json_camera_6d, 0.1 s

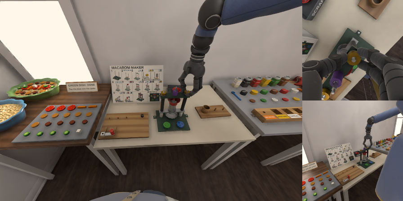R 212 -58 591, 0 74 67, 58 55 -60, 18, tips 0 -21 176, 15 18 177, -15 21 178. Head 8 42. Camera 588, 0 -74 -67
{"arm": {"position": [0.212, -0.058, 0.591], "rotation": [0.815, -0.391, 0.427, 0.579, 0.548, -0.603], "gripper": 0.018, "thumb": [0.000, -0.021, 0.176], "index": [0.015, 0.018, 0.177], "middle": [-0.015, 0.021, 0.178]}, "head": [0.139, 0.730]}

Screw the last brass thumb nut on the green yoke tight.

{"arm": {"position": [0.213, -0.059, 0.591], "rotation": [0.982, -0.124, 0.144, 0.189, 0.663, -0.724], "gripper": 0.003, "thumb": [0.000, 0.001, 0.166], "index": [0.015, 0.004, 0.172], "middle": [-0.015, 0.003, 0.171]}, "head": [0.138, 0.730]}
